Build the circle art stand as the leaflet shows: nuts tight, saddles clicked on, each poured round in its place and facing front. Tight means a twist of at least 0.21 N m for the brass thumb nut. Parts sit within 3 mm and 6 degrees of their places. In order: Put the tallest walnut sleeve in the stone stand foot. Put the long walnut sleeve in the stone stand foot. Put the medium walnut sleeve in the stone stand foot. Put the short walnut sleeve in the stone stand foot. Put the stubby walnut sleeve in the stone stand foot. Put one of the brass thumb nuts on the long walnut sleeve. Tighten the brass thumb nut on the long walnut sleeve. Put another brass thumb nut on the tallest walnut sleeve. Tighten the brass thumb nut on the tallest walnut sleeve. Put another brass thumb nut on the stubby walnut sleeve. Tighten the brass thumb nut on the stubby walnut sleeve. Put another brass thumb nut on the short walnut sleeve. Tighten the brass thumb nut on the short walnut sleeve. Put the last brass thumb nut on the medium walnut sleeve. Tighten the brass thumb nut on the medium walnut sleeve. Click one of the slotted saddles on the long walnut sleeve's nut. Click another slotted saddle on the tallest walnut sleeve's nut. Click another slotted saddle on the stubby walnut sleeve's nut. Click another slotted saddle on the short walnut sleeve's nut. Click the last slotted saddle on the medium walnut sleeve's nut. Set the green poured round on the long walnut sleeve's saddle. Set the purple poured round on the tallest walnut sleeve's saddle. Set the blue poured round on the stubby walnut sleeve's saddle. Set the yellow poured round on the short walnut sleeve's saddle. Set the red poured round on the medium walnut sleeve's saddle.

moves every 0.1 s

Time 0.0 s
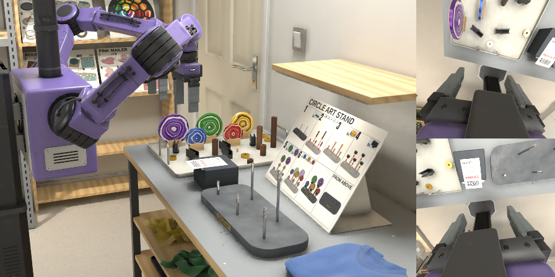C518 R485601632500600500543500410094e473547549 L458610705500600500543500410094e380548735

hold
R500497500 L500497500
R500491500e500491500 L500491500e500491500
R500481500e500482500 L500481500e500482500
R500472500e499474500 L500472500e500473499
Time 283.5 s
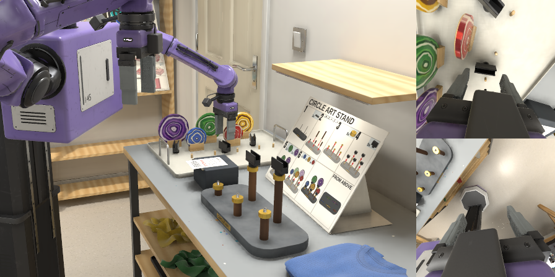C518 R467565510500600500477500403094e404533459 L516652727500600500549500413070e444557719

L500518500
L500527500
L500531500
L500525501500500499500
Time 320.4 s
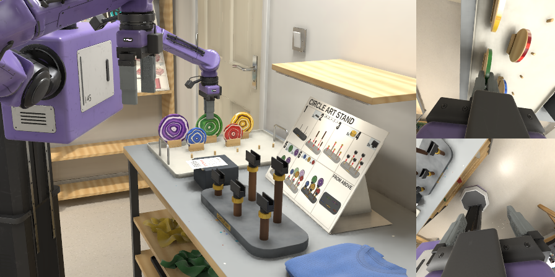C518 R467565510500600500477500403094e404533459 L502643756500600500537500407009e436552719

L500490500
L500477499
L500459495500501500500e486486499
L500448487500503500500
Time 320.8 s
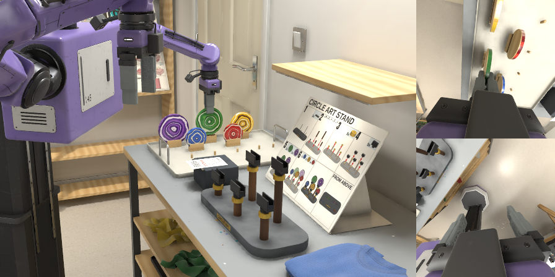C518 R467564510500600500477500403094e404533459 L502635756500600500536500407009e434551719

L500445469500509500500
L500450451499514500500
L500462434499519500500
L500473425499522500500
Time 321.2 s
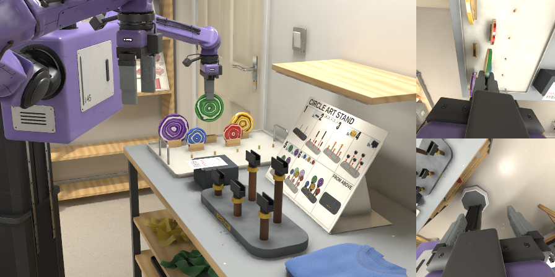C518 R467565510500600500477500403094e404533459 L502619740500600501521500402009e425544718

L502482420499523500500
L505485418499524501500
L508487418499524501500
L510487418499524501500
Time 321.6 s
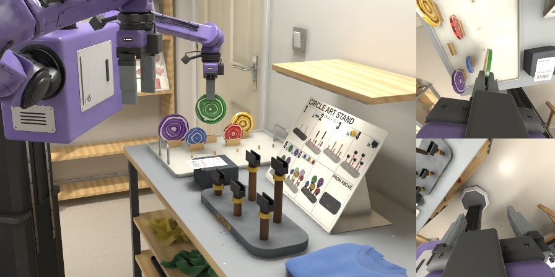C518 R467564510500600500477500403094e404533459 L504614713500600501494501400009e422541717

L513488418499524500500
L515487418499524500500
L517487419500524500500
L518487420500524500500
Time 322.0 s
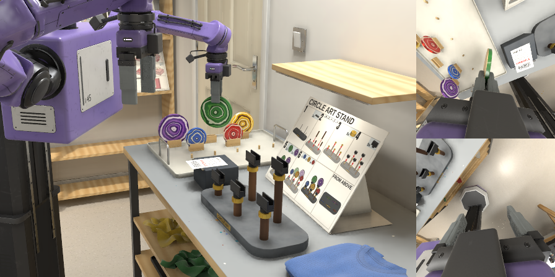C518 R467564510500600500477500403094e404533459 L508610690500600500470500404009e430544718

L519488420499524500500
L520488420499524500500
L521487421499524500500
L523487422500524500500
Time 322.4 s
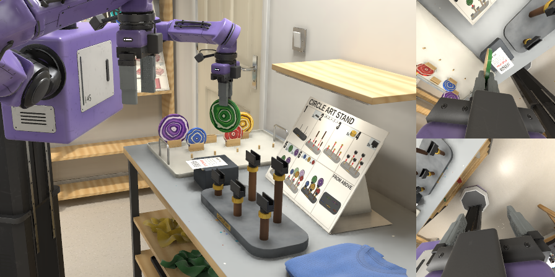C518 R467564510500600500477500403094e404533459 L515606660499600500442500418009e451555717

L524486422500524499500e577534467
L525487422500524499500e575528457
L525486421500524499500
L524487422499524500500
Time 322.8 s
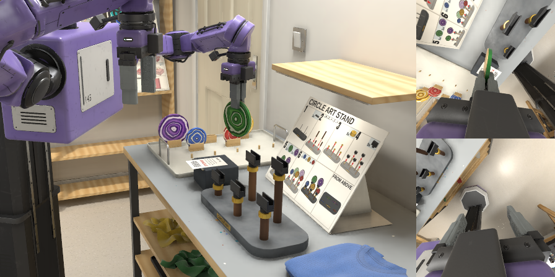C518 R467564510500600500477500403094e404533459 L524601634500600501422500437009e476566704

L524487423499523500500
L523488427499522499500e549505438
L519490438500519499500e537503446
L514493453499514499500e525502458
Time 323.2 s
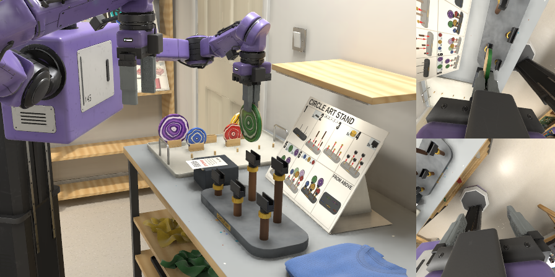C518 R467565509500600500477500403094e404533459 L531598611500600501409500458009e494567684

L508495472499508499500e514500474
L503498488499504500500e506503487
Le501502497
hold
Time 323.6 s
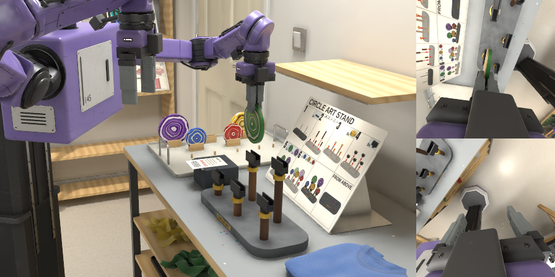C518 R467564510500600500477500403094e404533459 L532597606500600500407500463009e497568677

hold
hold
L500509500
L500518501
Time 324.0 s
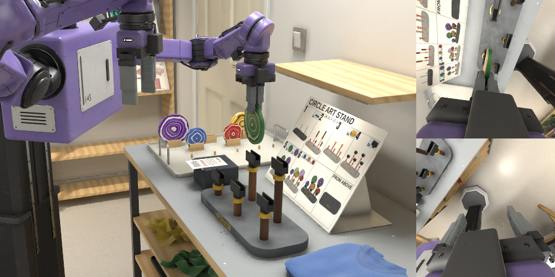C518 R467565509500600500477500403094e404533459 L532598606500600500407500463009e497568678

L500522502
L500519502
L500514501
L499511500
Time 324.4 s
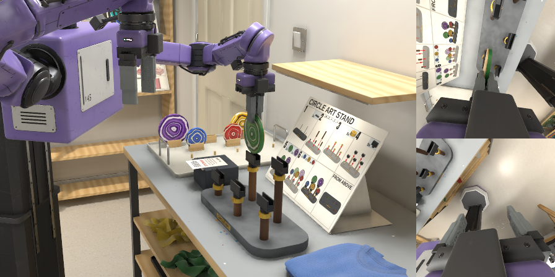C518 R467565510500600500477500403094e404533459 L532605606500600500407500463009e496572678

L500507500
hold
L500501500
hold
hold
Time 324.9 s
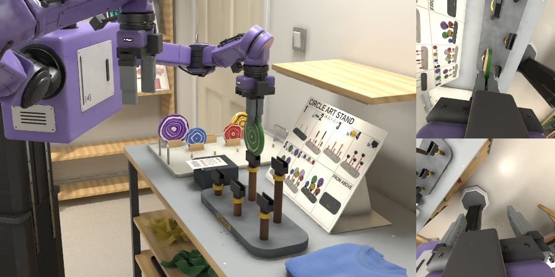C518 R467565510500600500477500403094e404533459 L532606606500600500407500463009e496573678

L500503500e499507499
L500506500e499508499
L500510500
L500509500
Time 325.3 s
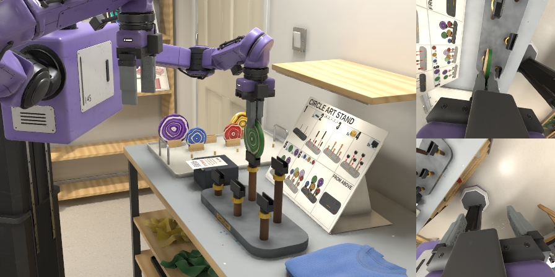C518 R467565510500600500477500403094e404533459 L533608606500600500407500463009e495575678

L499507500
hold
hold
hold
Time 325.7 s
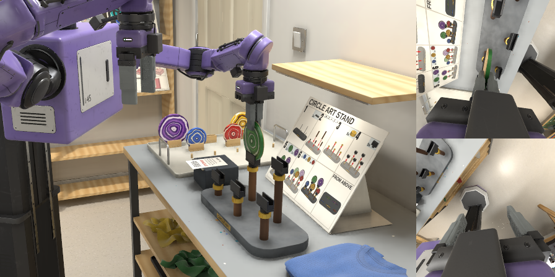C518 R467565510500600500477500403094e404533459 L532609606500600500407500463009e495576678

L500501500500500500500
hold
hold
L500501500500500500515
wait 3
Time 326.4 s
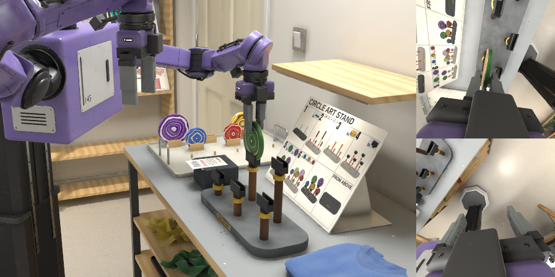C518 R467565510500600500477500403094e404533459 L532609606500600500407500463024e495576678

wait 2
L500486500
L499474503500499500500
L491469521501493500500e494478520
L480477543501486501500e481480538
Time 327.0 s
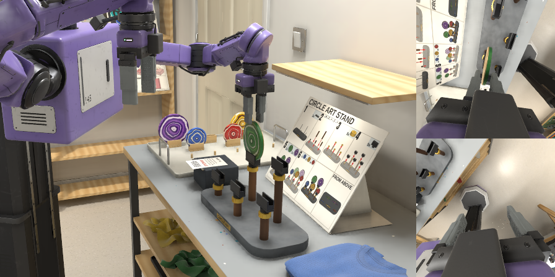C518 R467565509500600500477500403094e404533459 L532603608500600500408500461024e495571680

L472491562502480501500e465485556
L468503572502477502500e454488561
L466512575502476502500e444488561
L466516574502476502500e436485558
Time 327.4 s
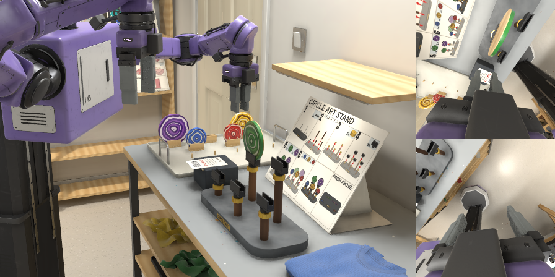C518 R467564510500600500477500403094e404533459 L522602629499600502420500440024e482567699

L466517573502476502500e429480552
L465518573502475503500
L465518574502475503500
L465518574502475503500
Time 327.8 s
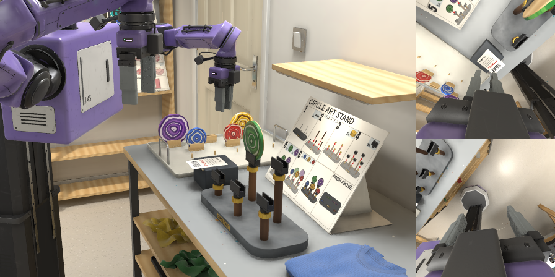C518 R467565509500600500477500403094e404533459 L511608653497600503439500420024e458559715

L466517574501476502500e420463516
L466517573501476502500e423463507
L466517573501476502500e430468499
L466517573501476503500
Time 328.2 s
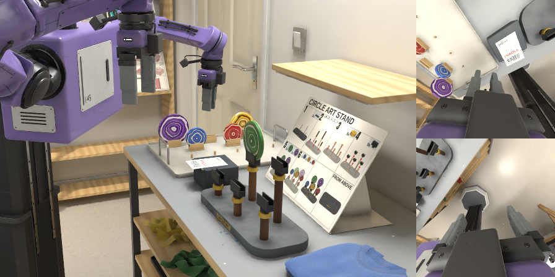C518 R467565510500600500477500403094e404533459 L500614678494600502464500407024e432547719

L466516573501476503500
L467517573501476502500
L467517573501476502500
L466517572501476502500
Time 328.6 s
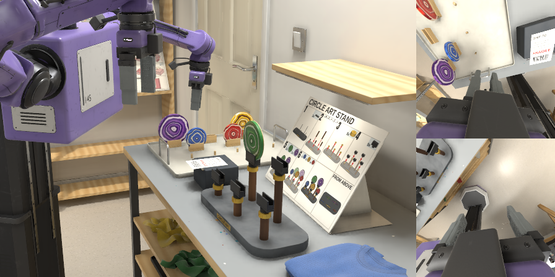C518 R467564510500600500477500403094e404533459 L489620702491600500491500400024e414542716

L466517572500476503500
L466517572500476502500
L467516571500477502500
L469516568501478502500
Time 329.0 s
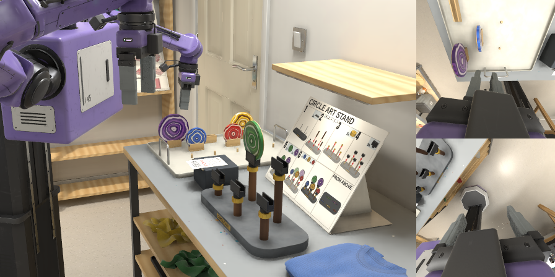C518 R467565510500600500477500403094e404533459 L478625726488599497519499402024e407541713

L474513556501481502500
L480510543500486502500
L488505525500492501500
L495502512
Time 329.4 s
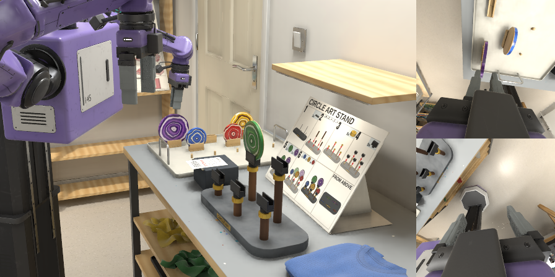C518 R467564510500600500477500403094e404533459 L470629742487599494536499407024e407542713

L499501503501499500500
hold
hold
hold
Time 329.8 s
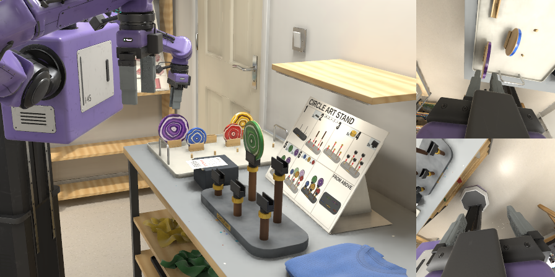C518 R467565510500600500477500403094e404533459 L470629743487599495537500407024e407542713

L500507500
L500515500
L500523500
L500525501e504512504
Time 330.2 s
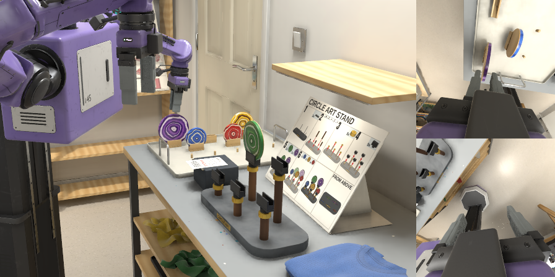C518 R467565510500600500477500403094e404533459 L470633743487599495537500407024e408544714

L500523501
L500520501
L499513500
hold
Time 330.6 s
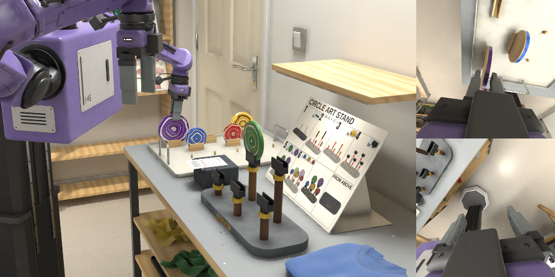C518 R467564510500600500477500403094e404533459 L470640744487599495537500407024e409547715

hold
L500500499500500500476
hold
hold
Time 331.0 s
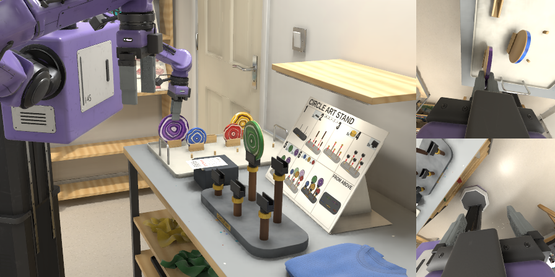C518 R467565510500600500477500403094e404533459 L470641743487599495537500407009e409547715

hold
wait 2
L500489500
L501476499
L501457497500501500500
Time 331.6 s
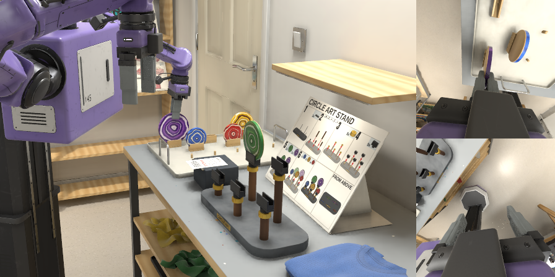C518 R467564510500600500477500403094e404533459 L470638744487599495537500407009e409546715

L502444492500502500500
L504436479500505500500
L508435465499508500500
L512444449499512500500e488479488
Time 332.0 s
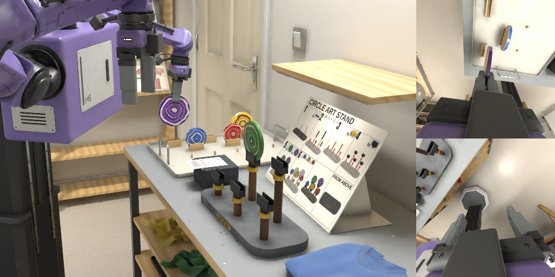C518 R467564510500600500477500403094e404533459 L471621740487599496534501406009e404538711

L515455437499515501500
L517468427499518501500
L518478423500519501500
L519485420499519500500
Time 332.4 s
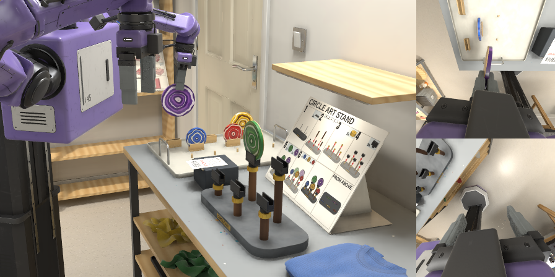C518 R467564510500600500477500403094e404533459 L476607719487599498517501402009e402533708

L519489419499519500500
L519491418499519500500
L519492419499520500500
L520492419499520500500e552509517
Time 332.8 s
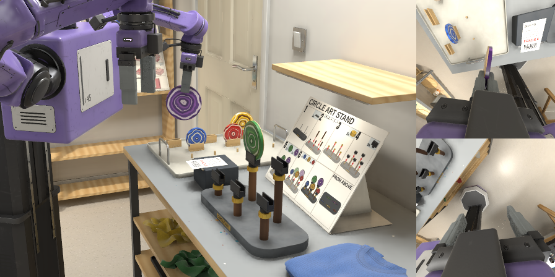C518 R467564510500600500477500403094e404533459 L483602689486599502493501400009e411531711

L521491419499520500500e566528522
L523491419499519500500e583549522
L525491419499519500500e599568515
L528491421499519500500
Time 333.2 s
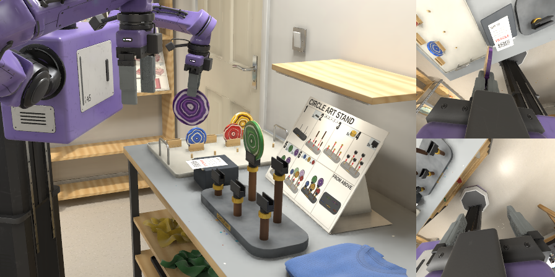C518 R467564509500600500477500403094e404533459 L489600666486599505473501404009e436544718

Re499500500 L530491421499520500500e613569475
L533490421499520500500e607548458
L535489421500521499500e597521444
L537489422501521499500e584502439
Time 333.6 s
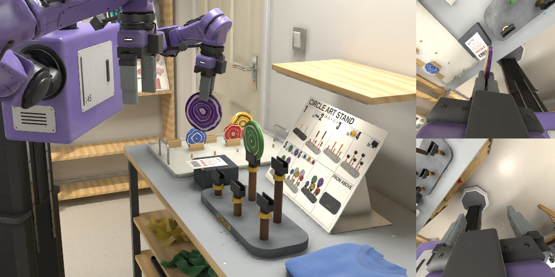C518 R467564510500600500477500403094e404533459 L500596638487599507450499413009e472562707

L538490425500520499500e569490436
L540490427499520499500e557485434
Re500499500 L542490429499519499500e547483432
L544491430499519499500e539482429
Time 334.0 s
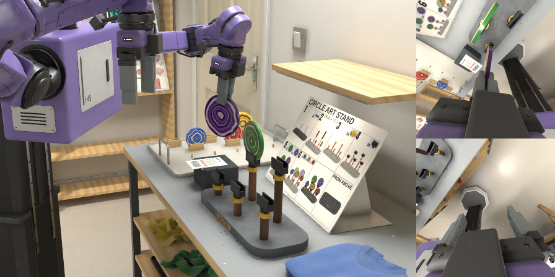C518 R467564510500600500477500403094e404532459 L513593613489599510431500427009e494558685

L547492431499519499500e531483428
L549491432499519499500e524484425
L551491434499519499500e517484422
L552491437499519499500e509489422
